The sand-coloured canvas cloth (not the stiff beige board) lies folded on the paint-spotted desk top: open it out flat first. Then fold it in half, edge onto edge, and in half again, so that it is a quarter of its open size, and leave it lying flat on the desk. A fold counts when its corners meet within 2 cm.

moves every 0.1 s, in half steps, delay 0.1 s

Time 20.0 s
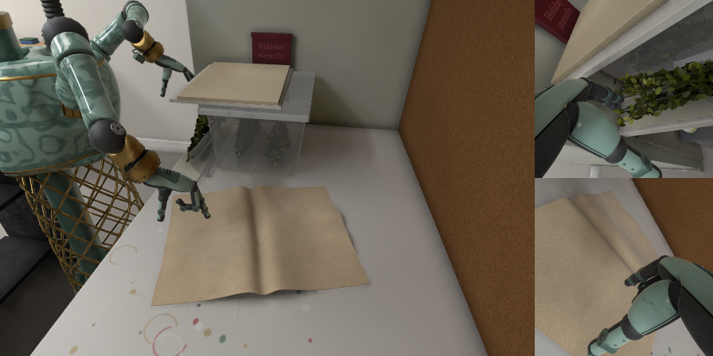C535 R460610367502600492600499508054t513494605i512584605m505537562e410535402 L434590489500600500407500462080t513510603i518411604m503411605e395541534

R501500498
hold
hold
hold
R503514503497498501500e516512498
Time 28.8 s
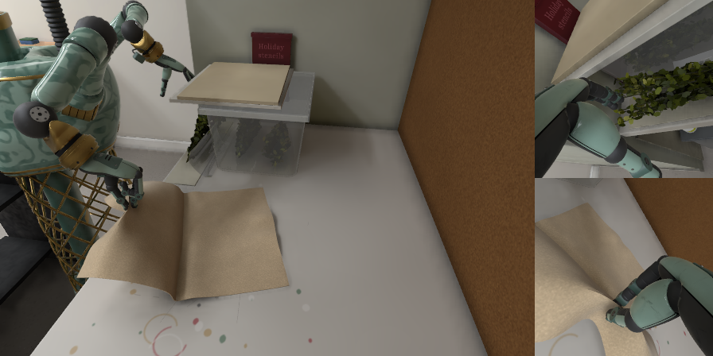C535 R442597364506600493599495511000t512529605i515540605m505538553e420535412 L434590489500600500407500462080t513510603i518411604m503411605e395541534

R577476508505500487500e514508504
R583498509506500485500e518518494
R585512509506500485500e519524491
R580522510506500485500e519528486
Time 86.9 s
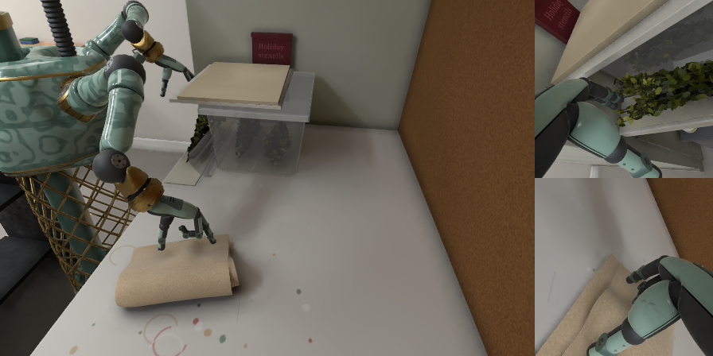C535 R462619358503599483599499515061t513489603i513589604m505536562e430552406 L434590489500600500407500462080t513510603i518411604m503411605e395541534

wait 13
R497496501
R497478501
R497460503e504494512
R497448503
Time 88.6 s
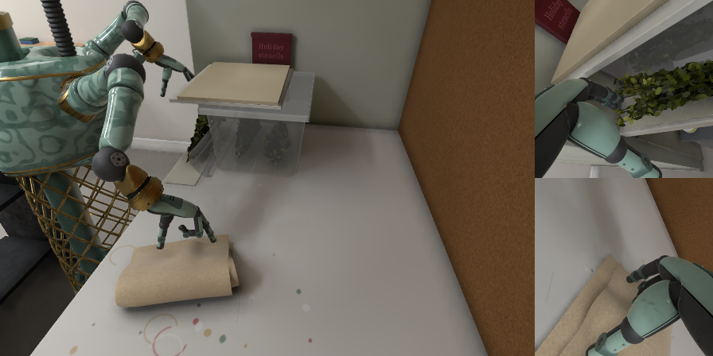C535 R462618358503599484599499515061t513489603i513589603m505536563e430551407 L434590489500600500407500462080t513510603i518411604m503411605e395541534

R497446503
R497454501
R497466501
R497480501
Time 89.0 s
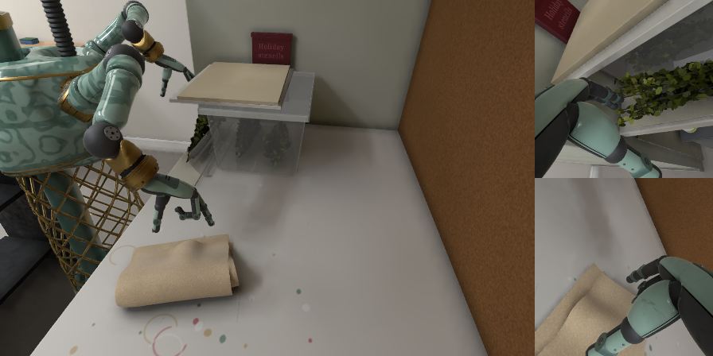C535 R462606358504599484599499515061t513489603i513589603m505536563e429547410 L434590489500600500407500462080t513510603i518411604m503411605e395541534

hold
hold
hold
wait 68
R508512512498500510500
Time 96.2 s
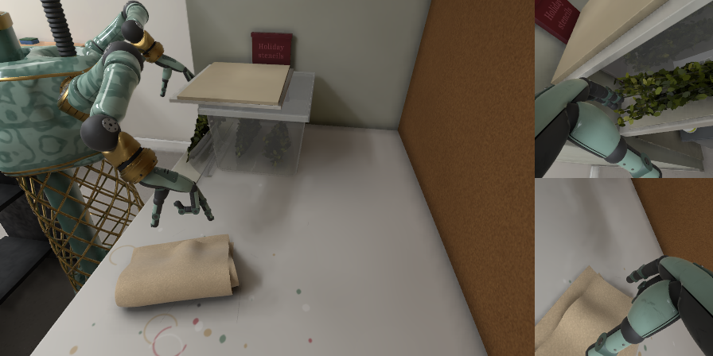C535 R462604358503599483599499515061t513489603i513589603m505536563e429546410 L434590489500600500407500462080t513510603i518411604m503411605e395541534

R518526525497500518500
R524534532495500522500
R524538532495500522500
R518536525497500518500
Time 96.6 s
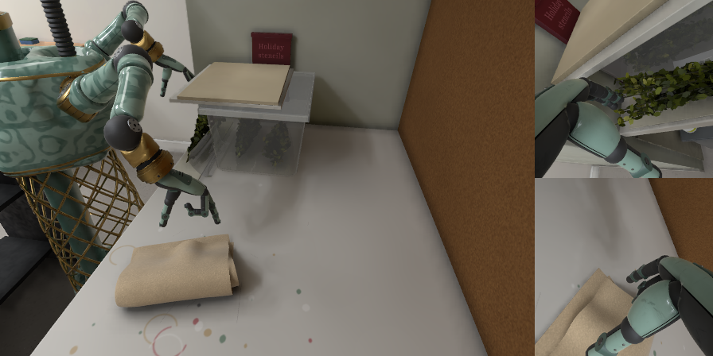C535 R466610363490598481598513515061t513489603i513589603m505536563e435551416 L434590489500600500407500462080t513510603i518411604m503411605e395541534

R510532517497500512500
R503528508
R498526504501500503500e510524498
R497516501
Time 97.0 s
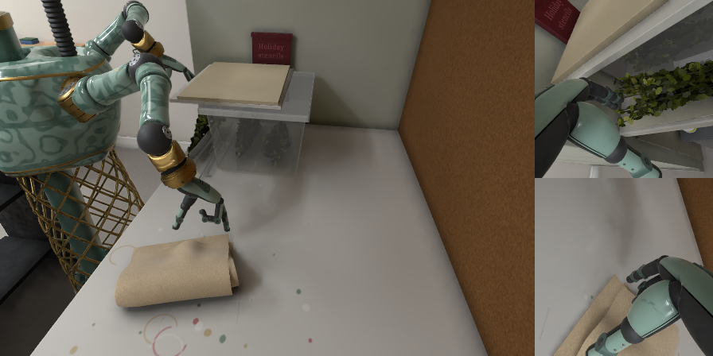C535 R468617366483596479597521515061t513489603i513589603m505536563e437554417 L434590489500600500407500462080t513510603i518411604m503411605e395541534

hold
hold
hold
hold
hold
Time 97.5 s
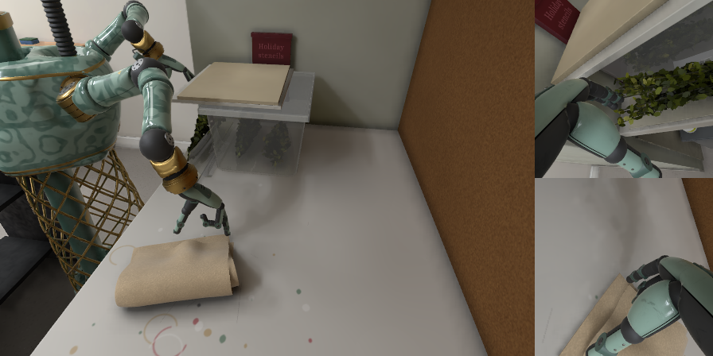C535 R468619365482596480597521515061t513489603i513589603m505536563e438556417 L434590489500600500407500462080t513510603i518411604m503411605e395541534

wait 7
R497500503
R497504503
R497508501
R497510501
R497510501
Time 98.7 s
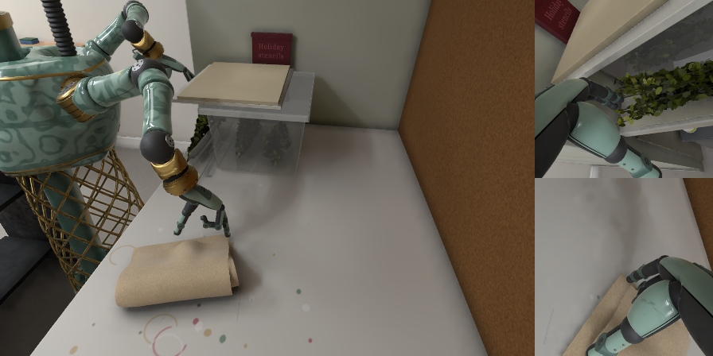C535 R468621366482596480597521515061t513489603i513589603m505536563e438556417 L434590489500600500407500462080t513510603i518411604m503411605e395541534

R497510503
R497510503
hold
R498500499500500500500i502499501
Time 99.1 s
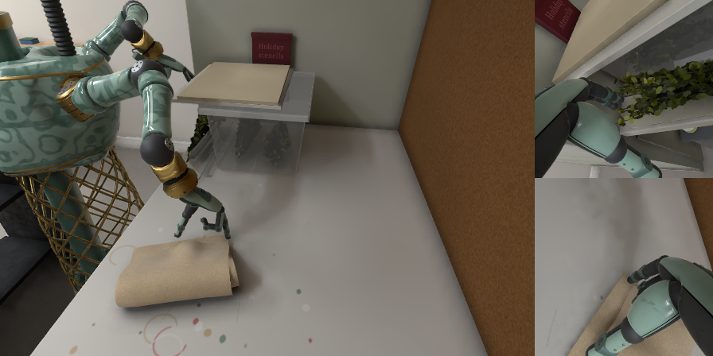C535 R468622366483596480597520515061t513489603i511590603m505536563e438557416 L433590489500600500407500462080t513510603i518411604m503411605e395541534

hold
hold
hold
hold
hold
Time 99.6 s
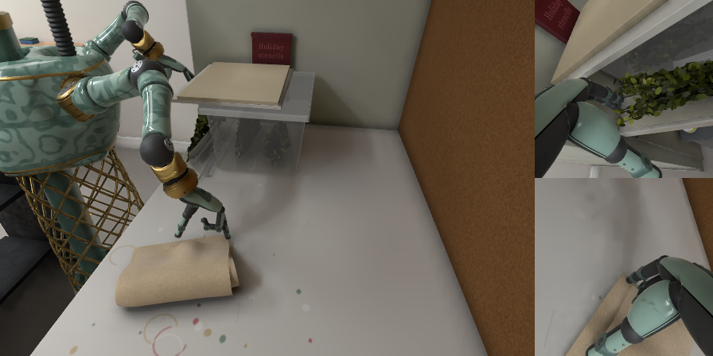C535 R469621366483597480597520515061t513489603i513589604m505536563e438557416 L434590489500600500407500462080t513510603i518411604m503411605e395541534

R496502500499500502500i501500500
R496504498i502500500
R498504495
R499502491
R498504488
R499504487i500502499
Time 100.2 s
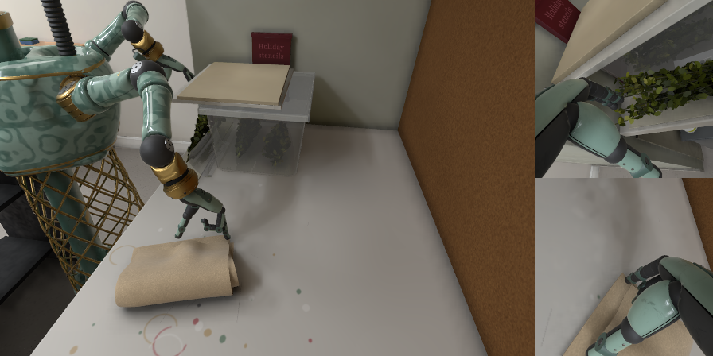C535 R469621364483596480597520515060t513489603i514587605m505536563e438558415 L434590489500600500407500462080t513510603i518411604m503411605e395541534

R498504488
R499502491i499503499
R498496495
R497486497i499504498
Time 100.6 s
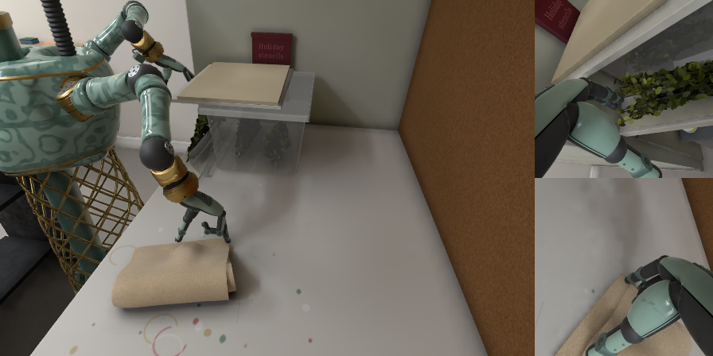C535 R470621362483597480597520515060t513489603i514588604m505536563e437558413 L434590489500600500407500462080t513510603i518411604m503411605e395541533

R497468501
R494452504i499501500
R484444502i500501500
R474444500
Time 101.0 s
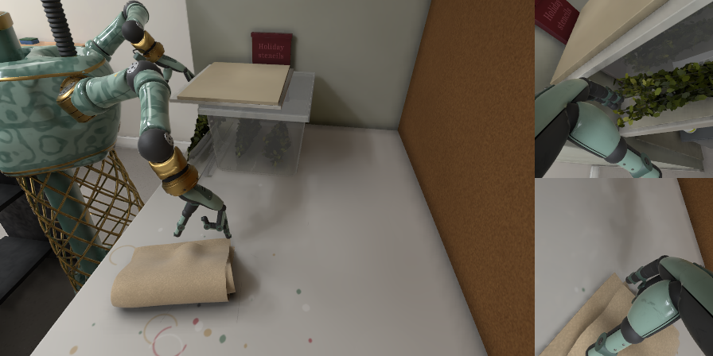C535 R469614362483596480597521515061t513489603i513589604m505536563e436554414 L434590489500600500407500462080t513510603i518411604m503411605e395541534

R475456498
R479472498
R487488499
R493496501e504508500
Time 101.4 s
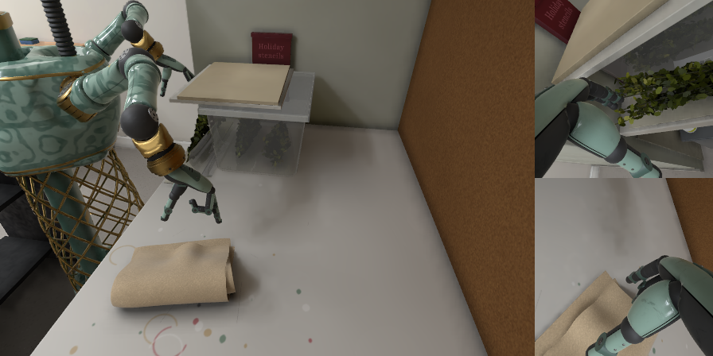C535 R465606361483596479597521515061t513489603i513589604m505536563e434550414 L434590489500600500407500462080t513510603i518411604m503411605e395541534

hold
hold
R503502503501510498500t500509501i500496501
R507504503502518496500t500517501i500488501
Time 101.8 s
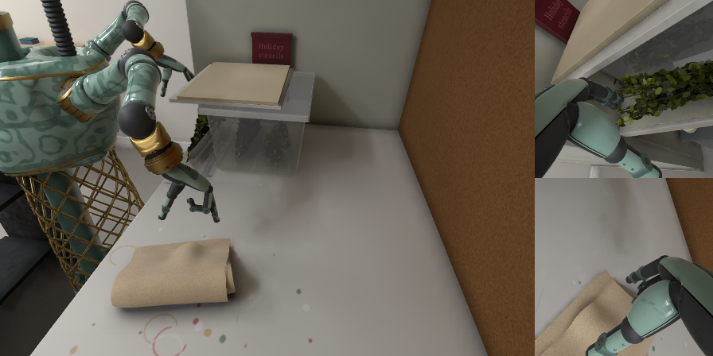C535 R465606361482596480597521515061t513489603i513589604m505536563e434550415 L434590489500600500407500462080t513510603i518411604m503411605e395541534

R510504502500524494500i500488501
R513504501500528494500t500513500i500490500
R513506501501530492500t500513500i500491499
R512506503501530492500t500514500i500489500
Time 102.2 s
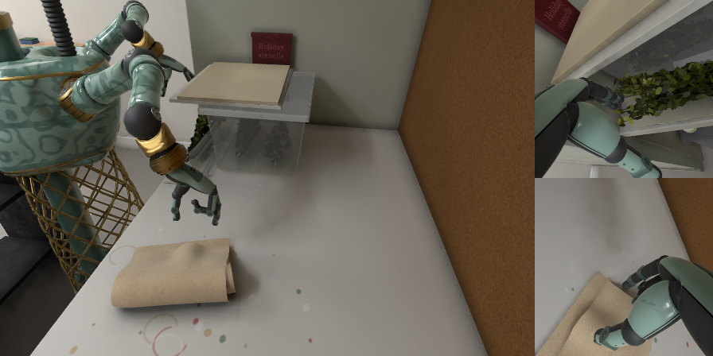C535 R468607361483597484598517495036t513507604i513575606m505536563e436551418 L434590489500600500407500462080t513510603i518411604m503411605e395541534

R512504503500530494500t500513500i500489500
R513504501500530494500t500509500i500488500
R513506501501530492500t500507500i500488500e514520514
R512506503501530492500t500501499i500496499m500500499
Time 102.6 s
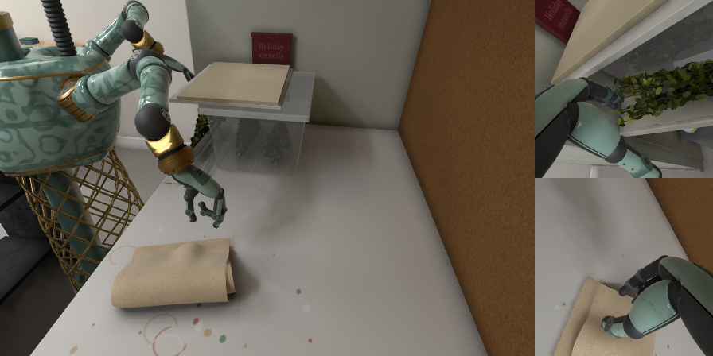C535 R471608362484598488596512476017t513520604i513563605m505536563e437552420 L434590489500600500407500462080t513510603i518411604m503411605e395541534

R512506503501530492500t500501500i500497500m500501500
R514504504501530492500i500498500m500501500
R512504503500530494500t500505499i500493499m500500499
R512504503500530494500t500499500i500499500m500499500
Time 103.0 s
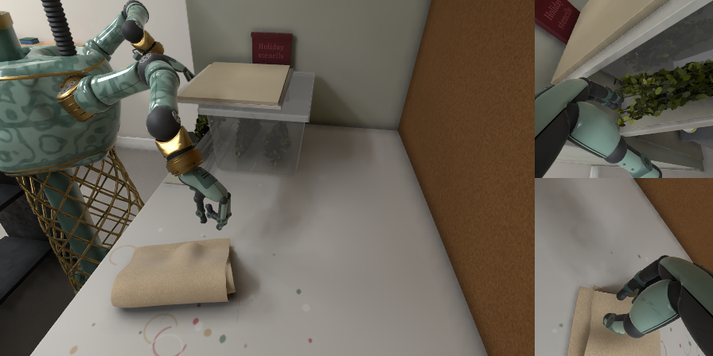C535 R474609362488599493589507454012t513522604i513556605m505537562e439555424 L434590489500600500407500462080t513510603i518411604m503411605e395541534

R513506501503530493500t500504499i500496499m500500499
R513506501501530492500t500500501i500501501m500500501
R512506503501530492500t500502500i500498500m499500500
R512504503500530494500t501506499i501494499m500500498
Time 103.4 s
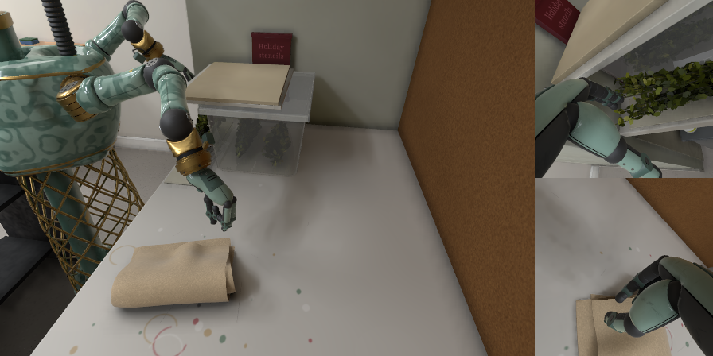C535 R478611362492600496576504435007t513525604i513552605m505537562e441559427 L434590489500600500407500462080t513510603i518411604m503411605e395541534

R512504503500530494500t500499500i500501500m500500501e510532508
R512504503501528492500m500500501e508532506
R512506503501528492500
R508506501500526494500
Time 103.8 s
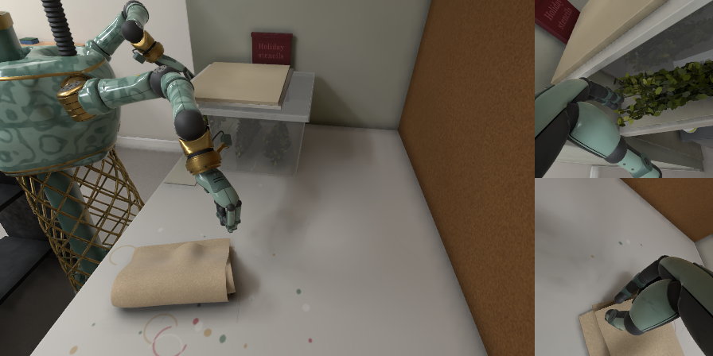C535 R482612362497600499558501419006t513525604i513553605m505537562e443565429 L434590489500600500407500462080t513510603i518411604m503411605e395541534

R506514502502520494500
R504524502502514496500
R500530500501508498500
R497530501
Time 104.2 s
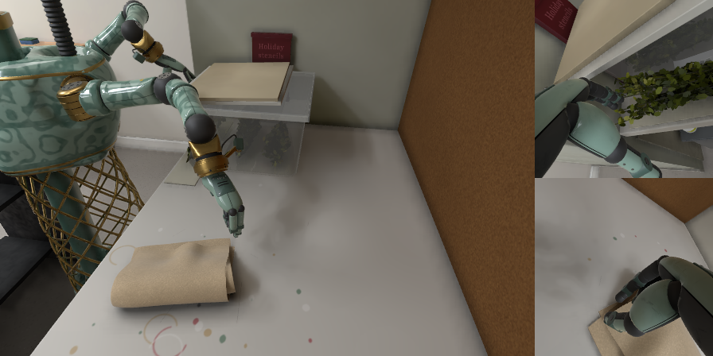C535 R484615363500600500547500412008t513524604i513553605m505537562e444568430 L434590489500600500407500462080t513510603i518411604m503411605e395541534

R497522501
hold
hold
hold
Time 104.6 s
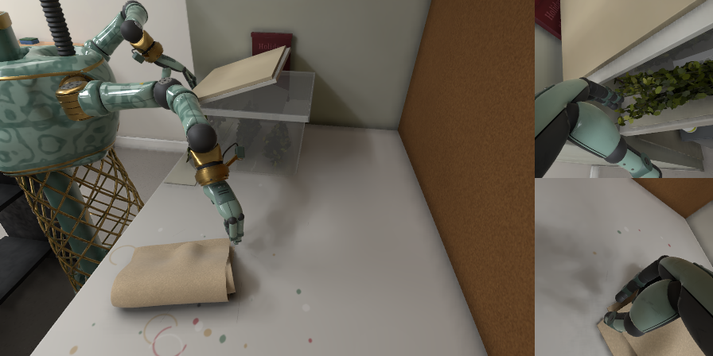C535 R484619363500600500546500411008t513524604i513553605m505537562e444570429 L433590489500600500407500462080t513510603i518411604m503411605e395541533

hold
hold
R498500499e497484497
Re496478494
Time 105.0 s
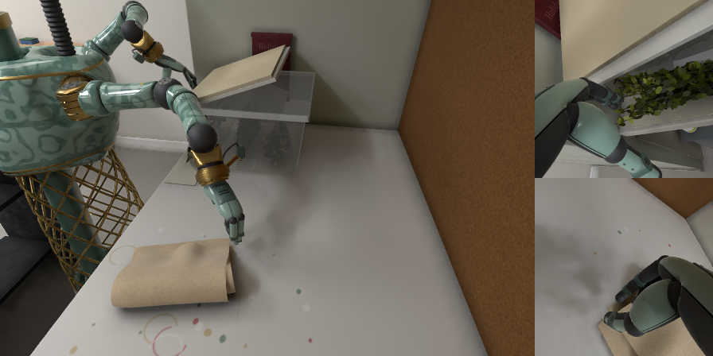C535 R484620363500600500546500411008t513524604i513553605m505537562e444571429 L434590489500600500407500462080t513510603i518411604m503411605e395541533

hold
hold
hold
hold
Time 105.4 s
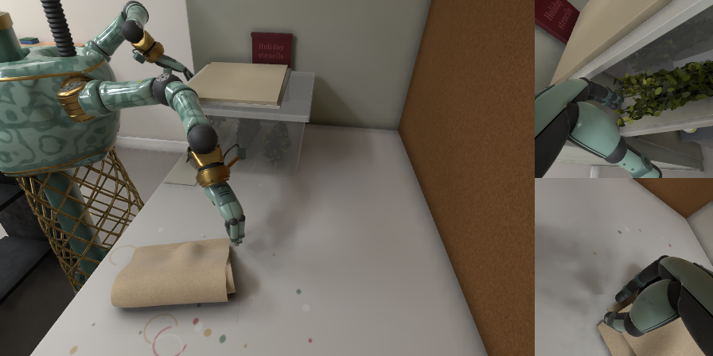C535 R484620362500600500546500411008t513524604i513553605m505537562e443567429 L434590489500600500407500462080t513510603i518411604m503411605e395541534

hold
Re499494493
Re496484490
Re495482487
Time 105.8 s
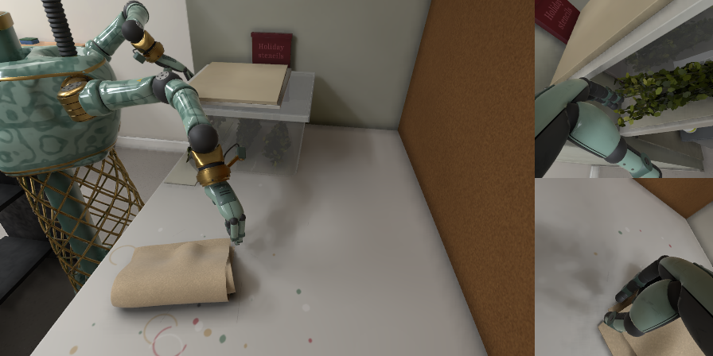C535 R484620363500600500546500411008t513524604i513553605m505537562e443566429 L434590489500600500407500462080t513510603i518411604m503411605e395541534

hold
hold
hold
Re499498493
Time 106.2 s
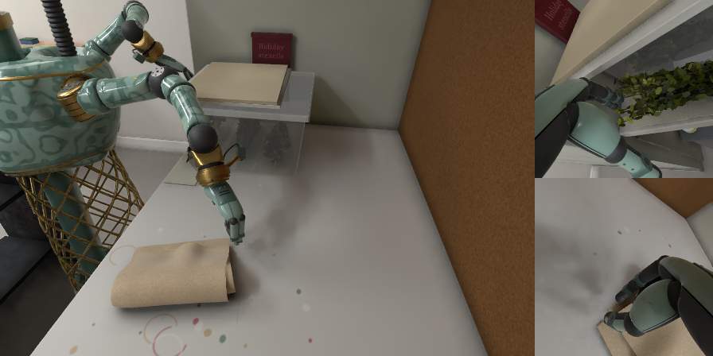C535 R484620363500600500546500411008t513524604i513553605m505537562e442563427 L434590489500600500407500462080t513510603i518411604m503411605e395541534

Re494484484
Re491478481
Re490480478
Re490484478
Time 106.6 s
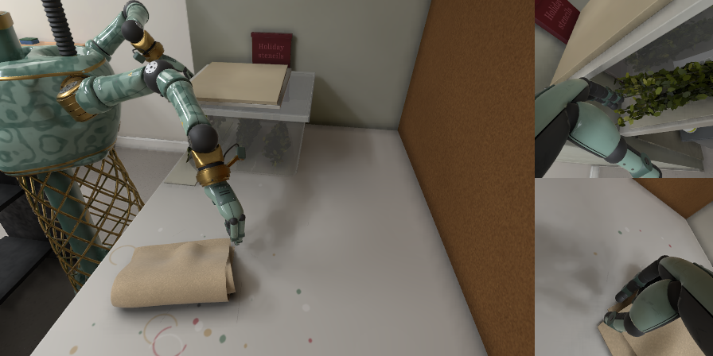C535 R484620363500600500546500411008t513524604i513553605m505537562e440557424 L434590489500600500407500462080t513510603i518411604m503411605e395541534

Re490486478
Re490488478
Re490492478
Re491494479
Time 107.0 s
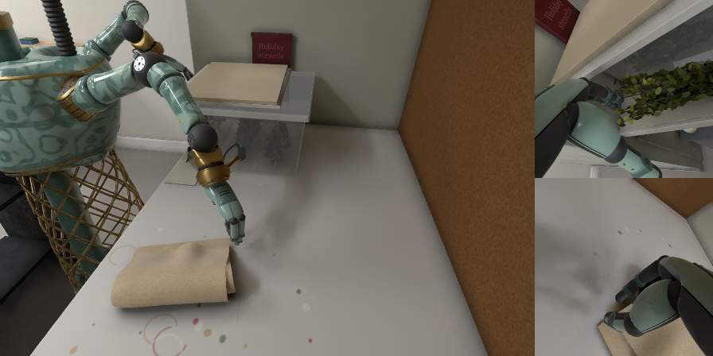C535 R484620363500600500546500411008t513524604i513553605m505537562e437553420 L434590489500600500407500462080t513510603i518411604m503411605e395541534

hold
hold
hold
R495504502
R492508503498500499500
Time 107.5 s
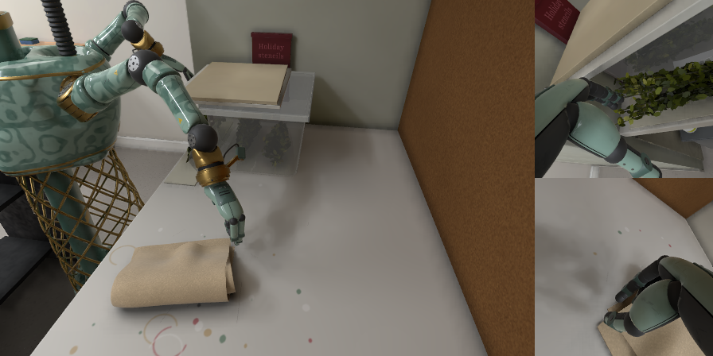C535 R484620363500600500546500411008t513524604i513553605m505537562e437552418 L434590489500600500407500462080t513510603i518411604m503411605e395541534

R490510502
R490508502
hold
R495500502
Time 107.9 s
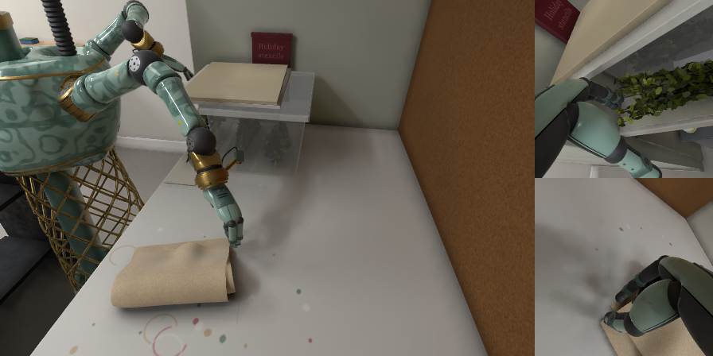C535 R483622363500600499546499411008t513524604i513553605m505537562e437552419 L434590489500600500407500462080t513510603i518411604m503411605e395541534

hold
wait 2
R496500500
R493504501
R493506501
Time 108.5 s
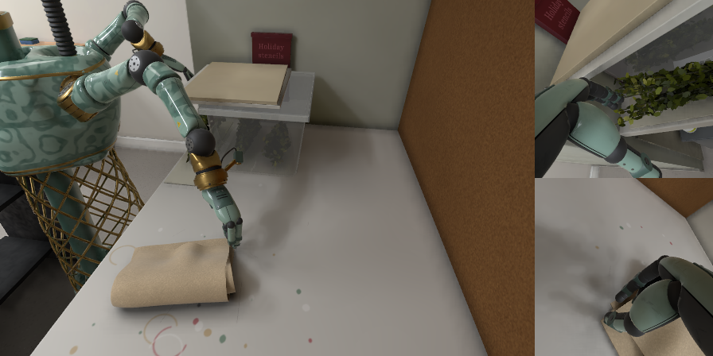C535 R483622363500600500546500411008t513524604i513553605m505537562e437552419 L434590489500600500407500462080t513510603i518411604m503411605e395541534

R496506500
R497508501
R497508503
R497498501i499501500
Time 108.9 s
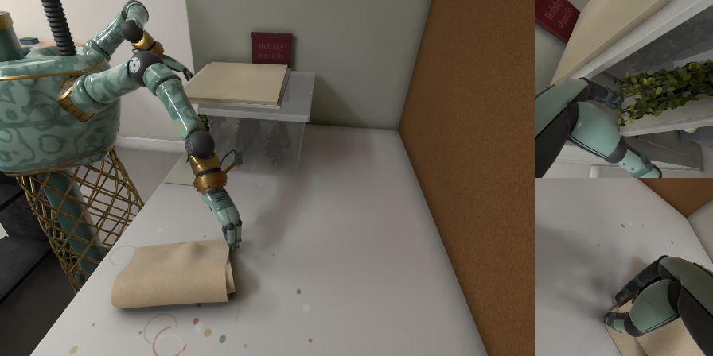C535 R482623363500600499546499411008t512525604i513554605m505537562e437553418 L433590489500600500407500462080t513510603i518411604m503411605e395541534

hold
R498500499
hold
hold
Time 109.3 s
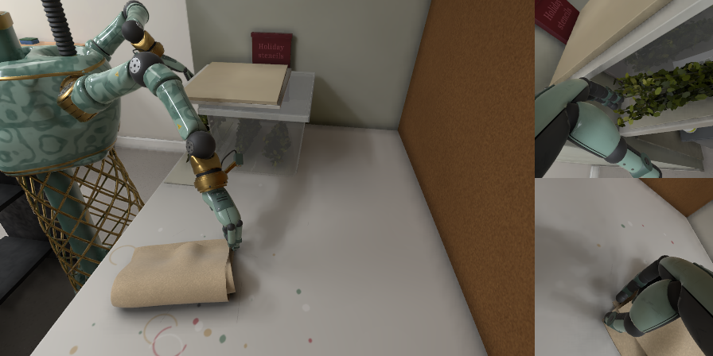C535 R483623363500600500546500411008t513524604i513554605m505537562e437553418 L434590489500600500407500462080t513510603i518411604m503411605e395541534

hold
hold
R495500502t500500501
hold
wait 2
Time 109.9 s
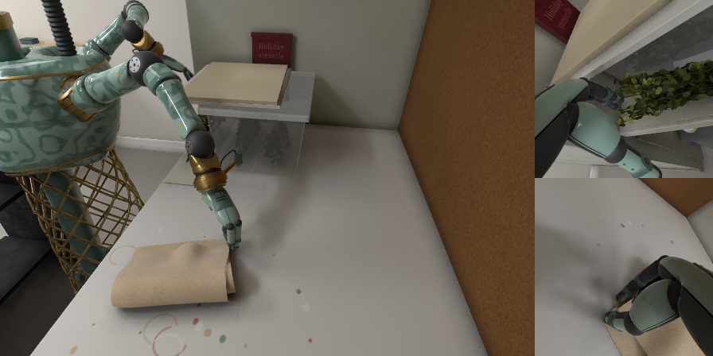C535 R482623363500600500546500411007t513525605i513554605m505537562e437553418 L434590489500600500407500462080t513510603i518411604m503411605e395541534

R497502501
Rt500505500i501496500
Rt500506500i501495500
Rt500506499
Rt500506499i500495500
Rt500506500i500495500
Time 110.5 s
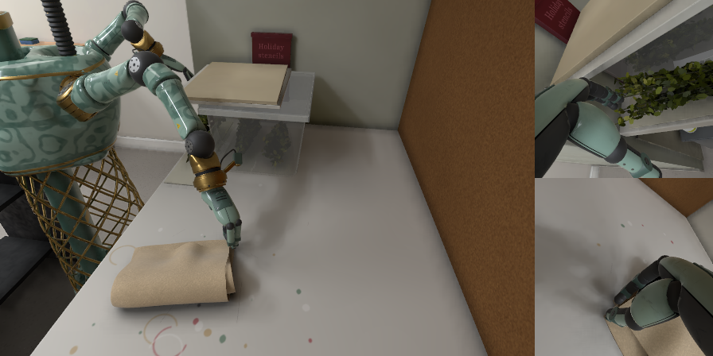C535 R482623363500600500546500411001t513530605i514550605m505537562e437553418 L434590489500600500407500462080t513510603i518411604m503411605e395541534

Rt500504500i500495500
Rt500504500i501494500
Rt500506500i501494499
hold
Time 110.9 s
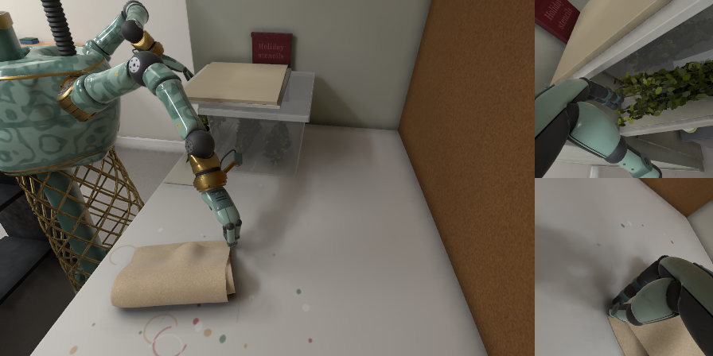C535 R482623363500600500546500411000t513534605i514545606m505537562e437553418 L434590489500600500407500462080t513510603i518411604m503411605e395541534

Rt500506499i501495498
Rt500507498i501493498
Rt501514495i502487495m500500498
Rt502520492i503482492m500500497
Rt503520492i504480491
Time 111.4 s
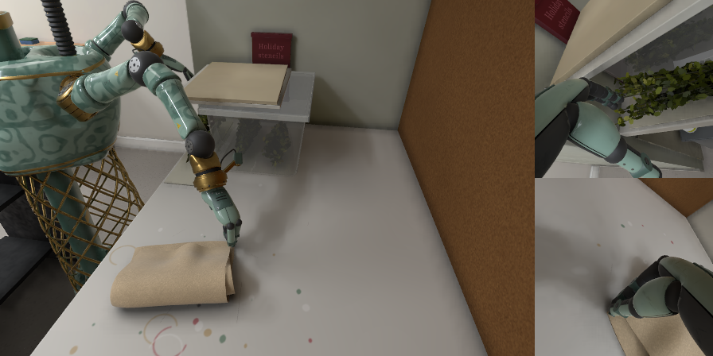C535 R483623363500600500546500411000t511537605i514544606m505537560e437553418 L434590489500600500407500462080t513510603i518411604m503411605e395541534

Rm500500497
Rm500500497
Rt504519492
Rm500500497
hold
Rm500500498
Rt504519493m500500498
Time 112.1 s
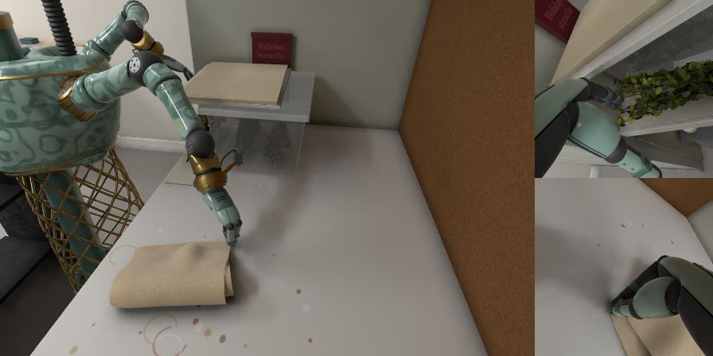C535 R483623363500600500546500411000t510538605i514543606m505537555e437553418 L434590489500600500407500462080t513510603i518411604m503411605e395541534

Rm500500498
Rm500500498
Rm500501498
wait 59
R496496500
R496492500
R497492501
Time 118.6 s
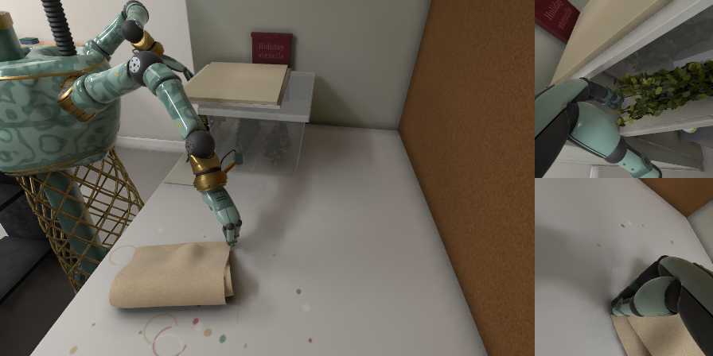C535 R482623363500600500546500411000t510537605i514543605m505538553e437553418 L434590489500600500407500462080t513510603i518411604m503411605e395541534

hold
hold
R497498503
Rt503500500i500499500m500499501
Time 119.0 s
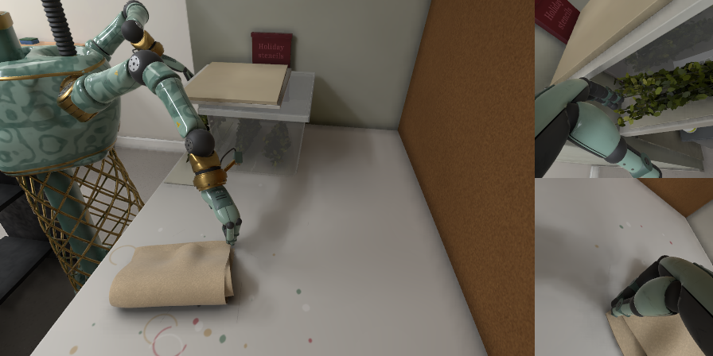C535 R482622363500600500546500411000t510537605i514543605m505538553e437552419 L434590489500600500407500462080t513510603i518411604m503411605e395541534

Rt503499499i501500500m500498504
Rt502499499i501500500m500499506
Rt501502498i501497499m500499506
Rt501505498i501495498
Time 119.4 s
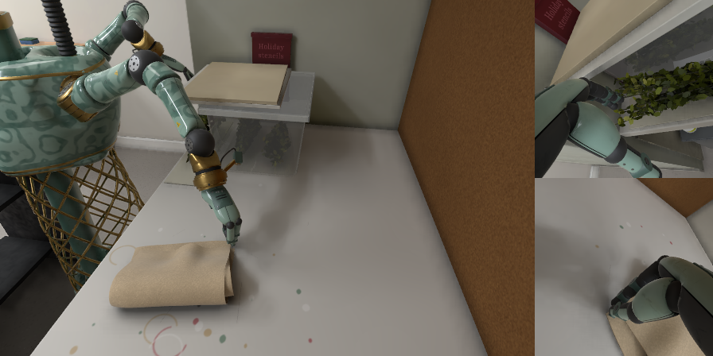C535 R483622363500600500546500411000t511535605i515544606m505537559e437552419 L434590489500600500407500462080t513510603i518411604m503411605e395541534

R495496502t501504499i501496499m500500501
R495490502t501492501i499509502m500500501
R495482502t501472501i498528502m500500502
R491470501t501463500i498535500
